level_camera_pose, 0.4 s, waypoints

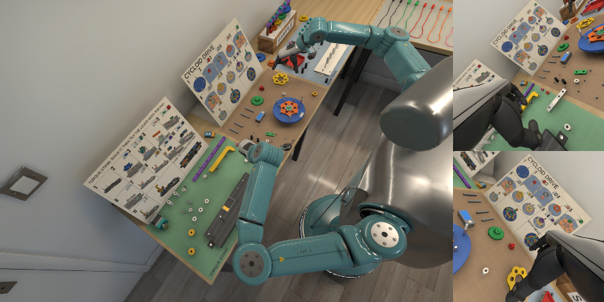R 170 793 843, 0 100 -1, -94 0 33, 65, tips 15 -8 124, 16 101 125, 6 44 74. L -13 791 392, 0 100 0, 62 0 -78, 22, tips 17 -21 107, 17 -72 108, 6 -43 75. Base. Camera 916, -11 87 47, 99 13 0
R542698461500600499406500533065t500500500i500500500m500500500 L497698348500600500562500422022t500500500i500500500m500500500 B500500500

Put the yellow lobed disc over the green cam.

R542706478500600500406500534065t501499500m499500500 Lt499500500m500500499 B500499500
